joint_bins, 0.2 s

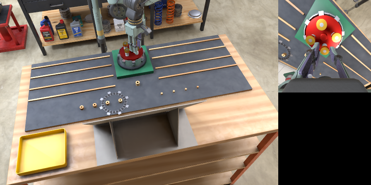R joints -76 114 63 124 55 97 -95, 558 29 141, 0 0 -100, -63 78 0, 30. Torso joints 564. Base. Camera 1438 -110 926, -60 10 -79, 20 98 -3

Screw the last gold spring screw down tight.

129 127 127 128 129 129 36 64 128 128 128 128
